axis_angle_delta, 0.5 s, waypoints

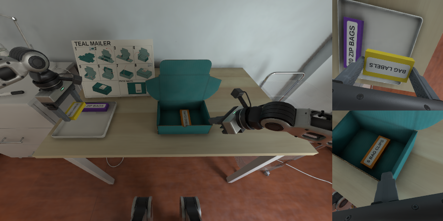R 411 -191 826, 50 43 -75, 65 -76 0, 0. L 450 386 854, 1 1 -100, -100 1 -1, 89. Base. Head 0 48. Camera 118 0 1215, 67 0 -74, 0 -100 0

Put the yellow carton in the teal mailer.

right position: 0.0 -0.1 -0.9; rotation: -0.40 0.88 -0.27 1.3; gripper: 0.0
left position: 0.6 -14.8 0.6; rotation: -0.61 0.57 0.56 0.8; gripper: 8.4
base: 0.0 0.0 0.0
